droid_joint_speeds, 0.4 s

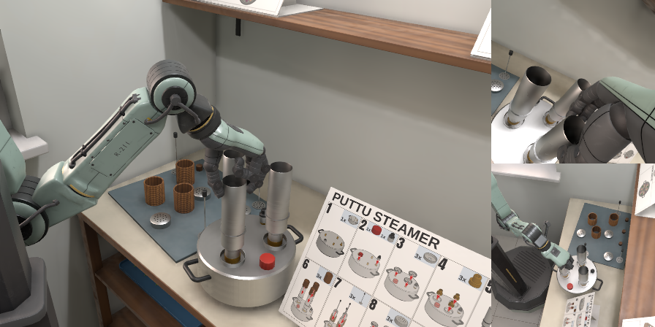R joints 103 9 127 11 -99 -12, 29 -479 294, 0 -1 -100, 8 -100 1, 42, tips 20 25 149, 31 87 150, 8 86 150, -13 52 68. Torso joints 827. Base. Camera -641 -213 752, 80 -35 -49, -38 -92 3

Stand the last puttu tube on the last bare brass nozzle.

[-0.01, 0.07, 0.07, -0.02, -0.12, 0.05, 0.59, 0.000, -0.017, 0.002, 0.001, 0.013, 0.001, 0.000, 0.011, 0.002, 0.000, 0.000, 0.000, 0.000, 0.000, 0.000, 0.000]
